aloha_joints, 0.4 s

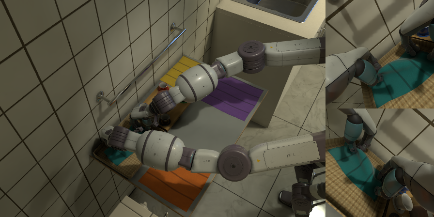R joints 103 -6 -91 44 -133 60 -115, 947 201 25, 0 0 -100, 100 -4 0, 29, tips 23 34 153, 30 84 154, 6 82 154. L joints 91 24 -40 34 66 -57 -34, 1024 346 34, 2 -2 -100, -89 45 -3, 0, tips 22 -49 152, 30 -70 154, 6 -69 154. Torso joints 442. Base. Camera 507 987 1278, 24 -58 -78, -94 -35 -2
[1.596, 0.424, -0.693, 0.591, 1.152, -0.988, -0.588, 0.00, 0.022, -0.049, 0.152, 0.030, -0.070, 0.154, 0.006, -0.069, 0.154, 1.795, -0.096, -1.596, 0.773, -2.329, 1.054, -2.010, 0.24, 0.023, 0.034, 0.153, 0.030, 0.084, 0.154, 0.006, 0.082, 0.154, 0.442, 0.000, 0.000, 0.000]

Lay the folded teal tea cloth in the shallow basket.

[1.584, 0.426, -0.681, 0.601, 1.160, -0.959, -0.602, 0.12, 0.021, -0.040, 0.154, 0.030, -0.076, 0.155, 0.006, -0.076, 0.154, 1.792, -0.099, -1.598, 0.766, -2.332, 1.048, -2.011, 0.25, 0.022, 0.034, 0.153, 0.030, 0.084, 0.154, 0.006, 0.083, 0.154, 0.442, 0.000, 0.000, 0.000]
